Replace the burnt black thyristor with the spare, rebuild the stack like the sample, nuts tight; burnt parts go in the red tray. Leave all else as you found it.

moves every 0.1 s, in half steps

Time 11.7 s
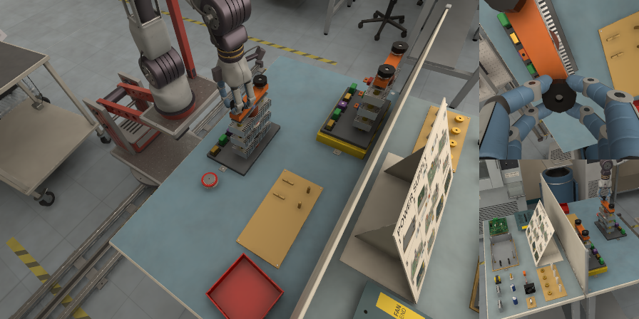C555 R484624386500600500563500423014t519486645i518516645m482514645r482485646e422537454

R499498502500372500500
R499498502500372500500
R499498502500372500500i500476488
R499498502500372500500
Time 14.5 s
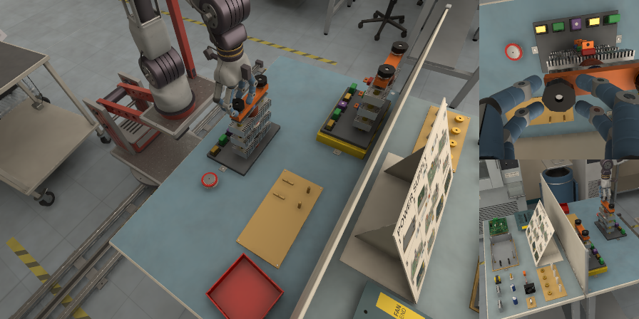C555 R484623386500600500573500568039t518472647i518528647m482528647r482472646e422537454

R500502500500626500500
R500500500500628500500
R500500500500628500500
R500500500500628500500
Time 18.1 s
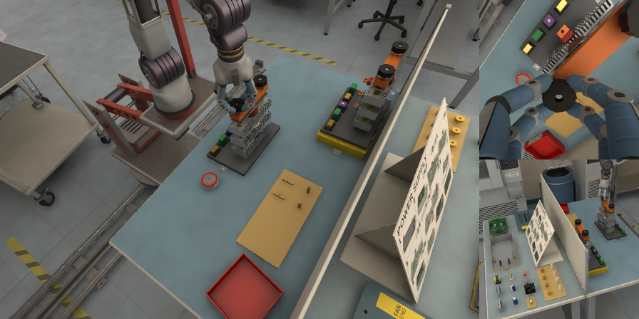C555 R484624386500600500596500528015t520485645i518516646m482515645r482485645e422537454

R499498502500372500500t498515493m500477489
R497498501500372500500t498515494i500476490m500478490r500521491
R497498501500372500500i500477490r500520491
R497498501500372500500t498514494m500479491
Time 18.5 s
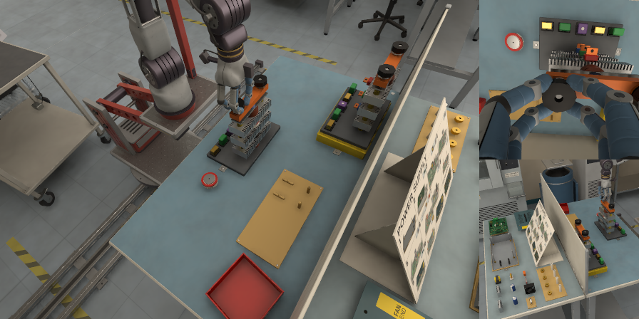C555 R484623386500600500538500593015t520485646i518516646m482516646r482485645e422537454

R497498501500372500500t499512495i500480492m500482492r500517493
R497498501500372500500t499502498i500492496m500493497r500506497
R497498501500400500500t499491500i500506500m500507500r500493500
R498498499498448499500t499488501i500511501m500512501r500488501
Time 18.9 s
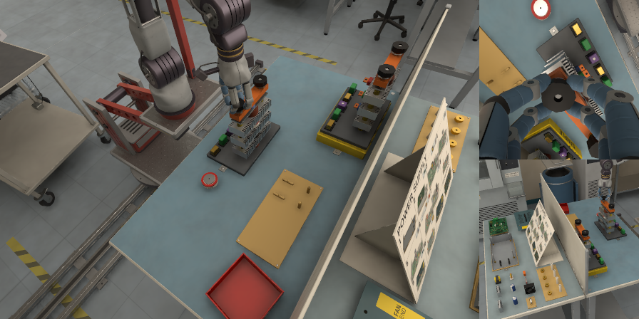C555 R484623387500600500456500590019t520482646i518517646m482516646r482483645e422537454

R498498499498484499500t499488501i500512501m500514501r500488501
R500500500500498500500t499493501m500509501r500489501
Rt499498500i500504500m500503500r500496500
R500500500500528500500i500501500r500499500
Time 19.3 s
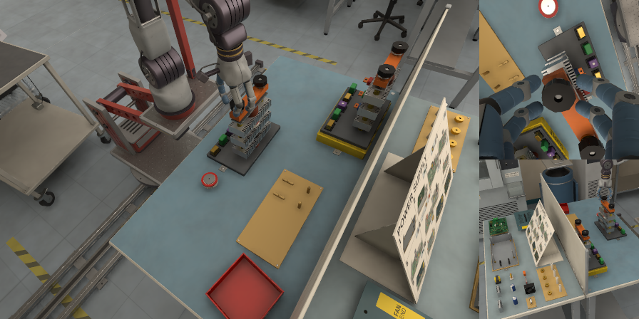C555 R484623386500600500450500587041t519471647i518529647m482528647r482471646e422537454

R500500500500574500500i500499500r500502500
R500500500500612500500
R500500500500626500500
R500500500500628500500
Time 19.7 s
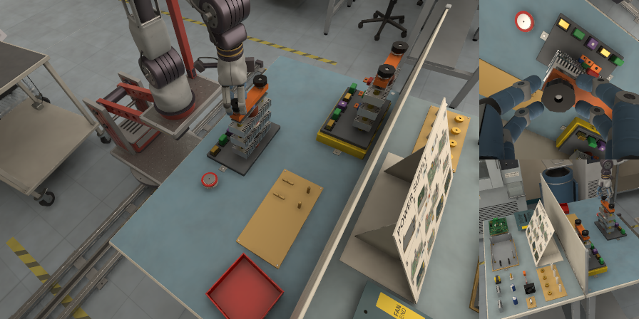C555 R484623387500600499514501599040t518472647i518528647m482528646r482472646e421537454

R500500500502628501500
R500500500502628501500
R500500500500628500500
R500500500500626500500
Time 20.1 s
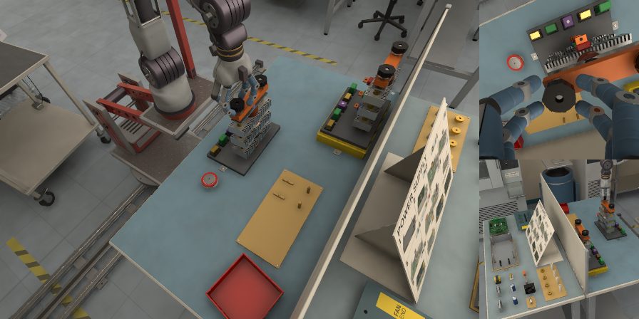C555 R484623387500600500586500550040t518472647i518528647m482528646r482472646e422537454

R500500500500626500500
R500500500500628500500
R500500500500628500500
R500500500500628500500
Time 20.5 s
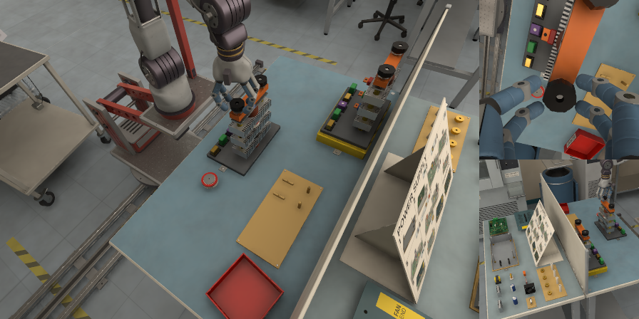C555 R484623387500600500593500464040t518472647i518528647m482528646r482472646e422537454

R500500500500628500500
R500500500500628500500
R500500500500628500500
R500500500500628500500
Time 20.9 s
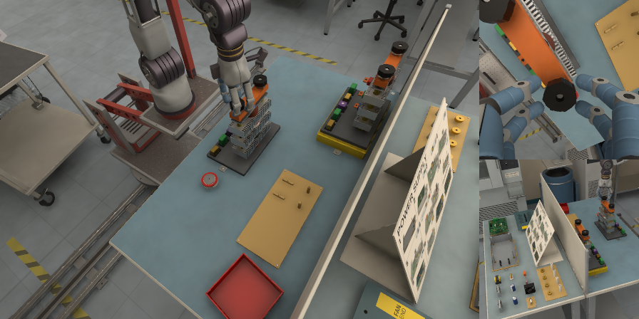C555 R484623387500600500530500405040t518472647i518528647m482528646r482472646e422537454

R500500500500626500500
R500500500500626500500
R500500500500628500500
R500500500500628500500
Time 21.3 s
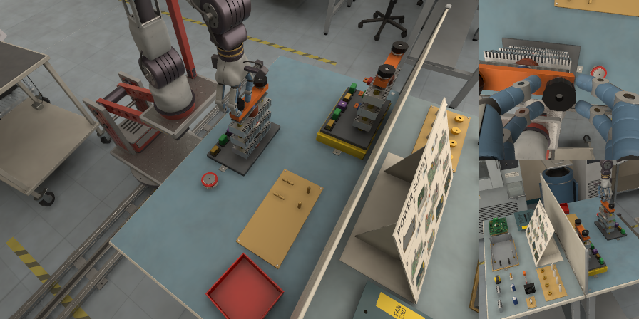C555 R484623387500600500445500417040t518472647i518528647m482528646r482472646e422537454

R500500500500628500500
R500500500500628500500t500503500i500496500m500497500r500503500
R500500500500628500500t500507500i500493500m500493500r500507500
R500500500500600500500t500510500i500490500m500490500r500510500
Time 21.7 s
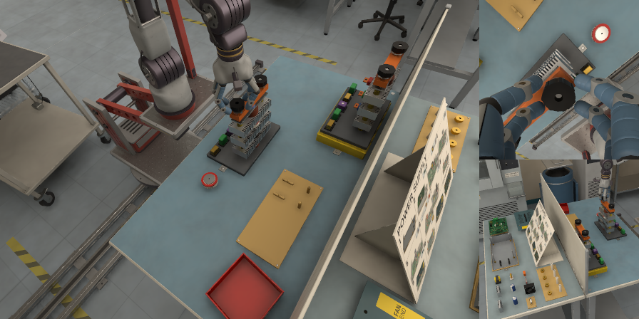C555 R484623386500600500400500492034t519475647i518525647m482526646r482475646e422537454

R500500500500552500500t500507500i500495500m500490500r500506500
R500500500500488500500t500505500i500494500m500495500r500505500
R500500500500428500500t500501500i500498500m500499500r500501500
R500500500500388500500t500509496i500485494m500488495r500514495
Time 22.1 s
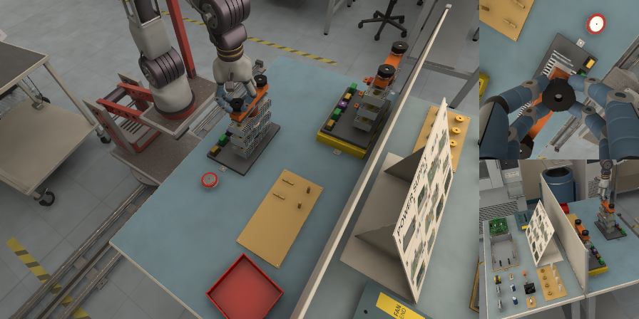C555 R484623386500600500400500493021t519482647i518518647m482518646r482481647e422537454

R500500500500374500500t500515493i500477489m500479490r500522490
R499498502500372500500t500518492i500474487m500476488r500526488
R499498502498372499500t500518492i500473486m500476488r500526487
R499496502498372499500t499520491i500470484m500474487r500529485
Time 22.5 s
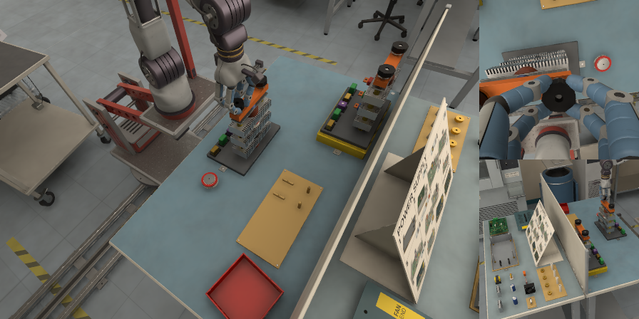C555 R484623386500600500443500418015t519485645i518516645m482514644r482485645e422537454

R500496500500372500500t499520490i500467482m500471485r500531483
R500496500500372500500t499519490i500469483m500473485r500529484
R500496500500372500500t499517492i500471485m500474487r500527486
R499496502500372500500t499516492i500472486m500476488r500526487
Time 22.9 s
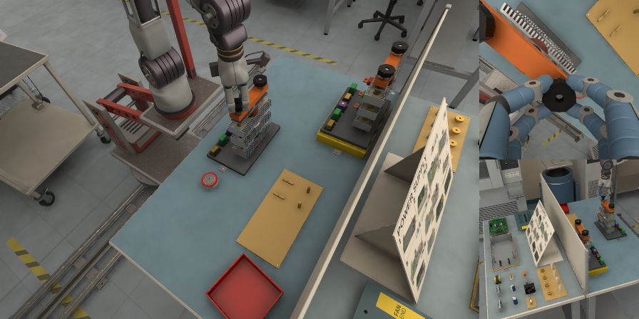C555 R484623386500600500528500404014t519486645i518516645m482514645r482485645e422537454

R499496502500372500500t499515493i500473487m500477489
R499496502500372500500r500525488
R499496502500372500500i500474487m500477489r500524488
R499496502500372500500t499514493m500478489
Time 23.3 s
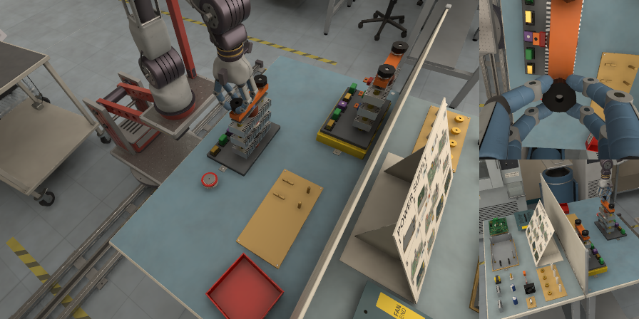C555 R484623386500600499593500462014t519486645i518516646m482514645r482485645e422537454

R499496502500372500500
R499496502500372500500t499514494m500478490r500523489
R499496502500372500500
R499496502500372500500
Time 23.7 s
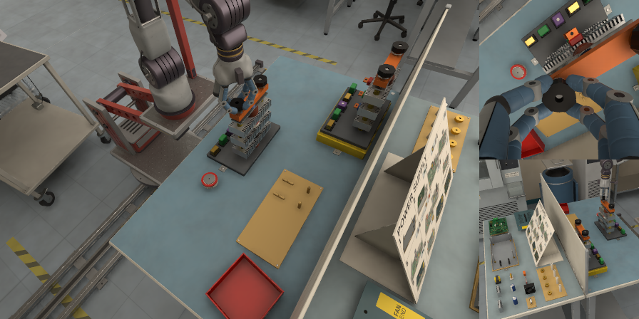C555 R484623386500600500587500549014t519486645i518516646m482514645r482485645e422537454

R499498502499372502500
R497498501499372502500
R497496501500372500500i501475488m501479490
R497496501500374500500t500507497i500487495m500489496r500512495
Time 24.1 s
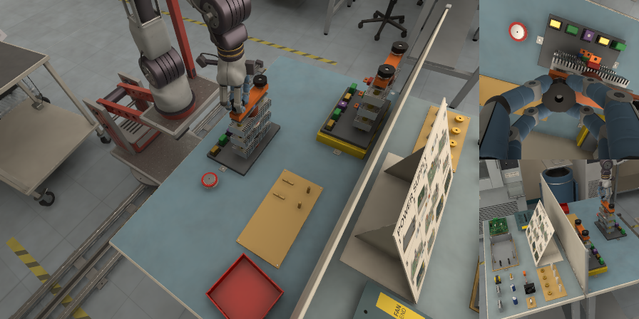C555 R484623386500600500516500599014t519485645i518516646m482514645r482485645e422537454

R497498501500374500500t500501500i500499500m500499500r500501500
R497498501500398500500t500499500i500501500m500501500r500499500
R497498501500446500500
Rt500500499i500501499m500501499r500500499
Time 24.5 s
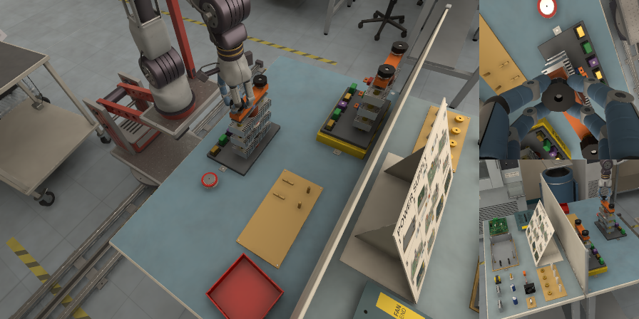C555 R484623387500600500451500587018t519483646i518518646m482515645r482482646e422537454

Rt500500499m500501500
Rt499496500i500505500m500506500r500497500
R500498500500500500500t499490500i500509501m500512501r500491500
Rt499488501i500509501m500514501r500489500
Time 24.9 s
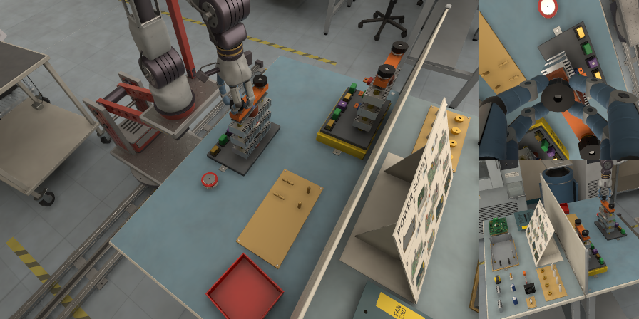C555 R484623387500600500450500587026t519479646i518521646m482520645r482479646e421537454

R500500500t499492501m500509501r500492501
R500502500500502500500t500498501m500503501r500497501
R500500500500536500500
R500500500500584500500r500501500
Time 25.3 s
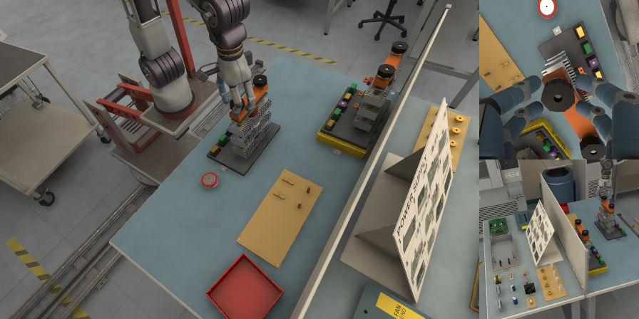C555 R484623387500600500458500591039t518472647i518527646m482529647r482471647e421537454

R500500500500616500500m500499500
R500500500500626500500
R500500500502628501500
R500500500502628501500
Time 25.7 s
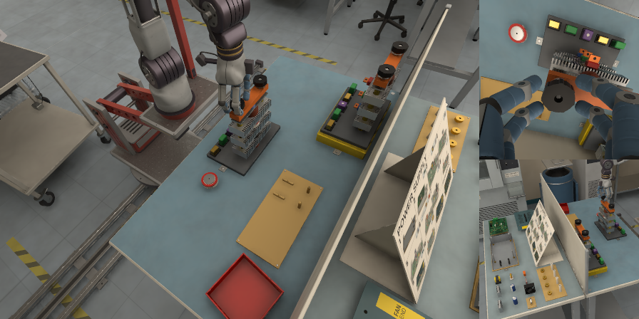C555 R484623387500600500540500592039t519472647i518527646m482528647r482472647e421537454

R501500498500628500500
R500500500500628500500
R500500500500628500500
R500500500500626500500
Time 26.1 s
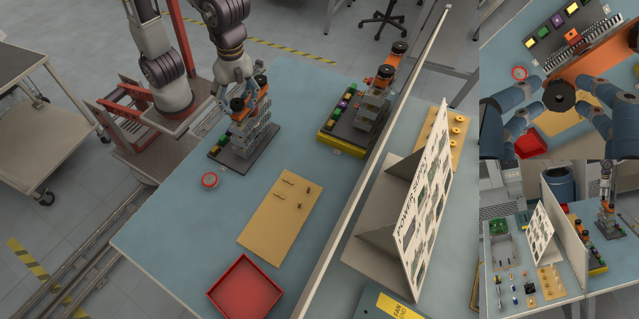C555 R484623387500600500597500526039t519472647i518527646m482528647r482472647e422537454

R500500500500626500500
R500500500500628500500
R500500500500628500500
R500500500500628500500
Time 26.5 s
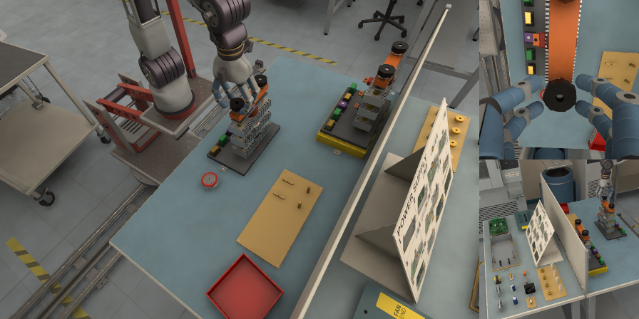C555 R484623386500600500580500441039t519472647i518527646m482528647r482472647e422537454

R500500500500628500500
R500500500500628500500
R500500500500628500500
R500500500501626498500
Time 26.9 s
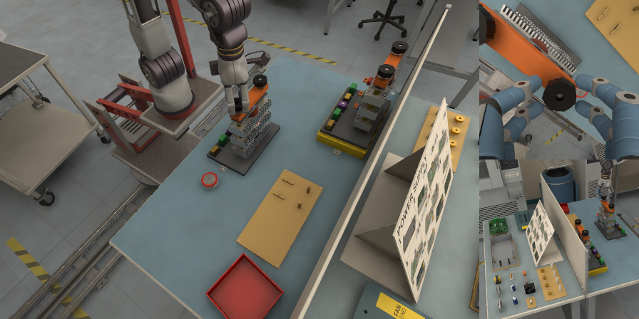C555 R484623387500600500515500401039t519472647i518527646m482528647r482472647e422537454

R500500500501626498500
R500500500500628500500t500501500m500499500r500501500
R500500500500628500500t500504500i500496500m500496500r500504500
R500500500500626500500t500508500i500493500m500492500r500508500
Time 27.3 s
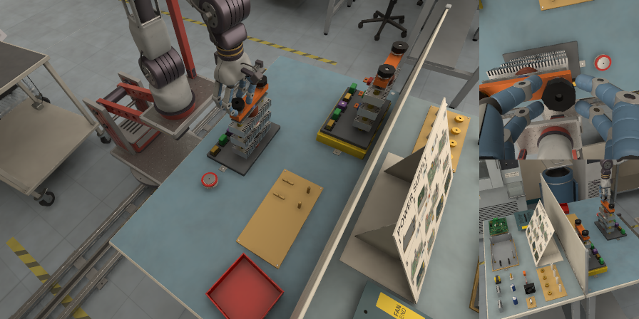C555 R484623386500600500424500435037t519474647i518527646m482527647r482473647e422537454

R500500500500592500500t500510500i500490500m500490500r500510500
R500500500t500505500i500496500m500495500r500505500
R500500500500476500500t500505500i500495500m500495500r500505500
R500500500500418500500t500502499i500498499m500497499r500502499
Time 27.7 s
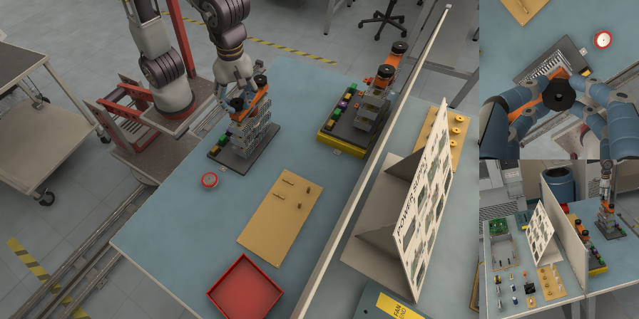C555 R484623386500600500407500463022t519482647i518519646m482519647r482481647e421537454

R500500500500382500500t500509496i500487495m500487495r500513495
R499500502500372500500t500515493i500478490m500478490r500523490
R499500502500372500500t500517492i500476489m500476489r500524489
R500498500500372500500t499520490i500471485m500472485r500529485
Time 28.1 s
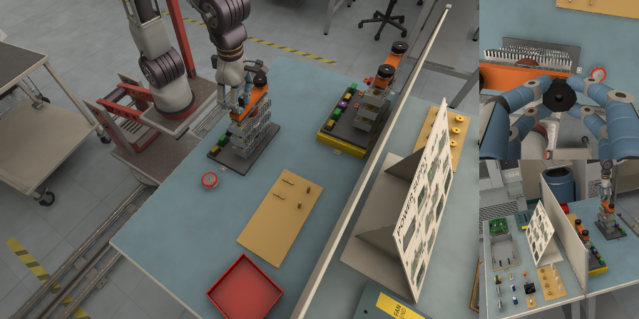C555 R484623386500600500466500406015t519486645i518516645m482515645r482485645e422537454

R500498500500372500500t499519491m500473486r500527486
R500496500500372500500t499518492i500472486m500474487
R499496502500372500500t499517492r500526487
R499498502500372500500i500474487m500476488r500525487
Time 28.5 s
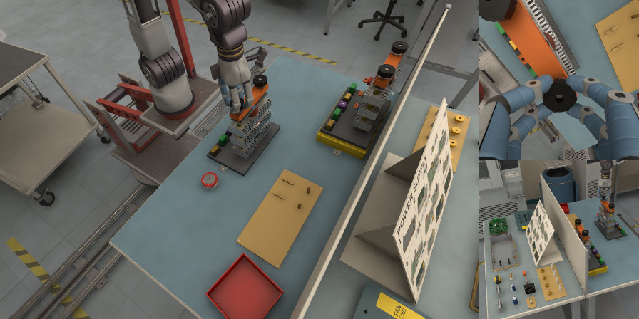C555 R484623386500600500553500415014t519486645i518516645m482514645r482485645e422537454

R499498502500372500500t499516492i500475488r500524488
R499496502500372500500t499515493m500477489
R499496502500372500500i500476489r500523489
R499498502500372500500i500475488
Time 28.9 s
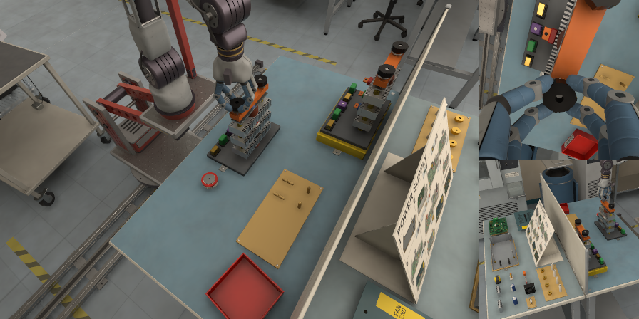C555 R484623386500600500599500488014t519486645i518516645m482515645r482485645e422537454

R499498502500372500500m500478489
R499496502500372500500
R499496502500372500500
R499498502500372500500i500476489m500478490
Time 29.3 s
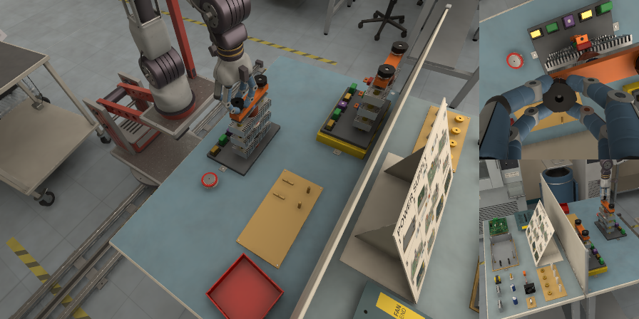C555 R484623386500600500571500570014t519486645i518516645m482514645r482485645e422537454

R499498502500374500500
R497496501500374500500
R497498501500372500500
R497496501500372500500
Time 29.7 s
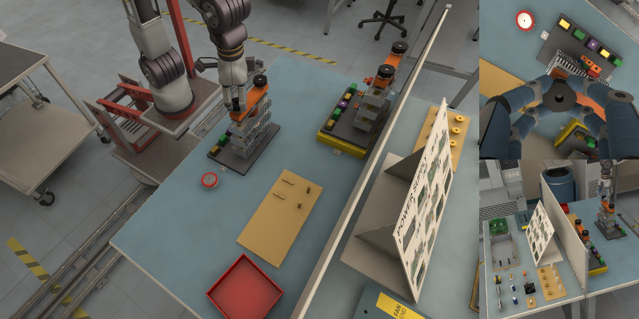C555 R484623386500600500490500599014t519486645i518516645m482515645r482485645e422537454

R499492502500408500500
R499486502500456500500t499514494r500522490
R499476502
R498470499
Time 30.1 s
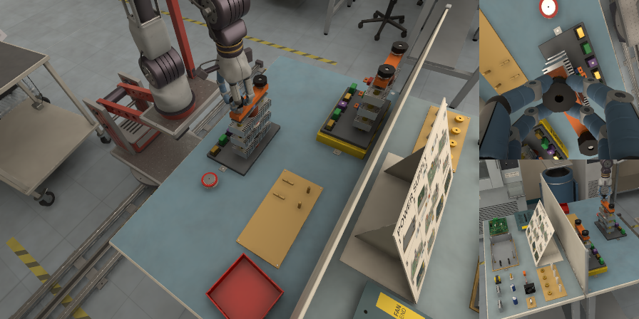C555 R484620386500600500450500587014t519486645i518516645m482514645r482485645e421537454

R498474499t499514494i501478490m501480491r501521490
Rt499508496i501486494m501488495r501514494
Rt499508497i501486495
Rm501488495
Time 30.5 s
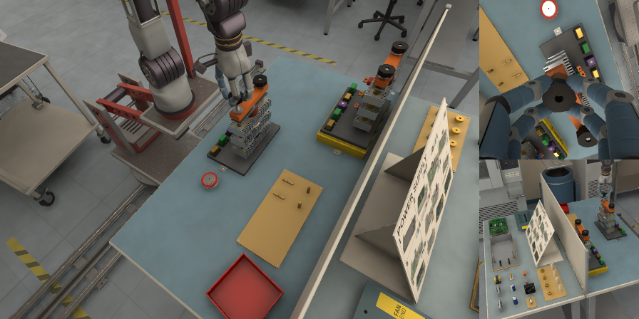C555 R483617386500600500450500587015t519485645i518516645m482515645r482484645e421537455

Rt499511496i501483493m501485494r501517493
R499494493500528500500i501483493m501485494r501516493
R496488483500568500500i501483493m501486494r501516493
R487502458500596500500i501483493m501485494r501516493
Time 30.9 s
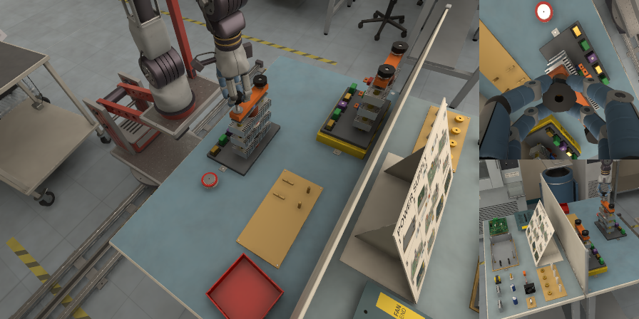C555 R483616385500600500470500595015t519485646i518516645m482515645r482484645e421537454

R477530428500604500500t499512495i501481492m501483493r501518492
R470560408500608500500t499514494i501479491m501481492r501520491
R468576403500610500500i501478490m501480491r501521490
R469588406499610502500i501479490m501481491
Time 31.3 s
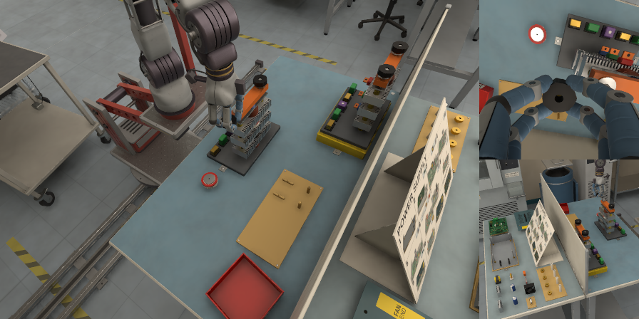C555 R477626369500600500543500590014t519485646i518516645m482514645r482485645e426539444

R470594408499610502500i501479491m501481492r501520491
R473600416500610500500i501479491m501482492r501520491
R474604421498612499500
R477610428497610501500
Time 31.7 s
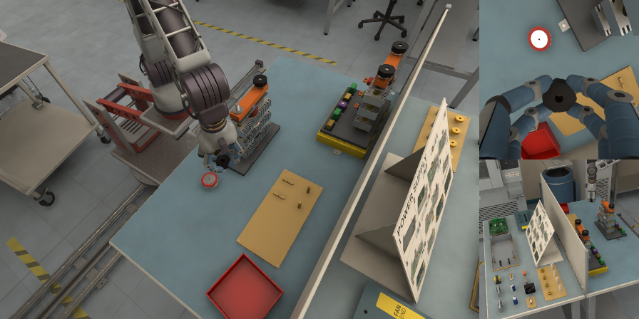C555 R471646351500600501594500534014t519485646i518516645m482514645r482485645e432544427

R480614438499608502500
R485618451500606500500
R488616465498604499500t499513494i501480491m501482492
R493600480498578499500i501480491m501482492
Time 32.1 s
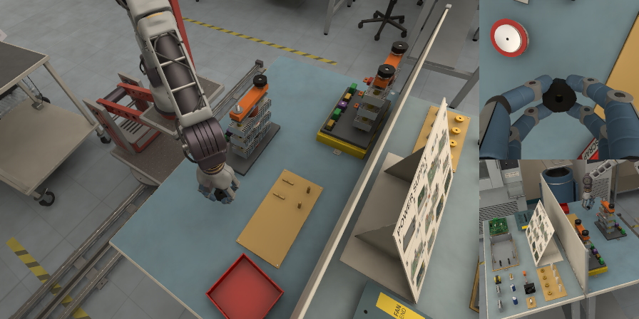C555 R468670340500600500592500460014t519485646i518516645m482514645r482485645e437553411

R497578492498542499500t499512495i501482492m501484493r501517493
R498552499500516500500t500505498i500492497m500493497r500508497
R499532502t500499500i500500501m500500501r500500501
R500516500i500501500m500501500r500499500
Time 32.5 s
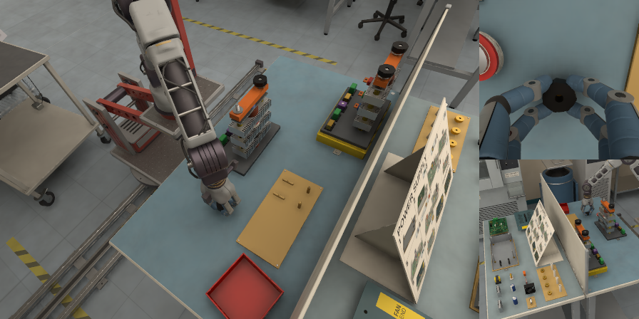C555 R467682339500600500582500443016t519485646i518517646m482515645r482484646e439558405

R500508500t500499500
Ri500500499m500500499r500499499
Rt500498500i500501500m500501500r500498500
Rt499493500i500506500m500506500r500494500
